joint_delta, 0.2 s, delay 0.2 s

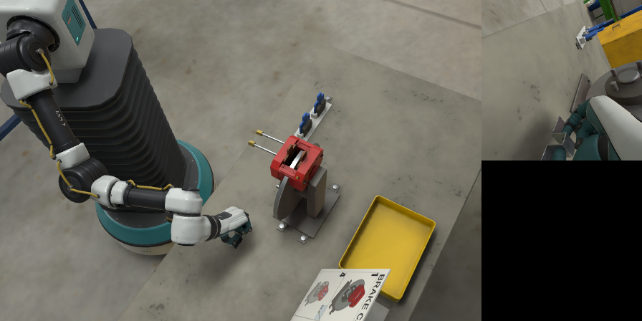R joints 22 39 75 67 -67 -83, 532 -454 794, 34 -18 -92, 48 87 0, 5, tips 18 32 106, 18 60 109, 7 45 62, -10 42 56, -22 41 51. Torso joints 337. Base. Camera 713 -902 1950, -15 51 -85, 99 9 -13

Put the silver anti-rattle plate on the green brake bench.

R500494494492504496495t500504497i501492496m500500500r500500500l501500500 B500500500
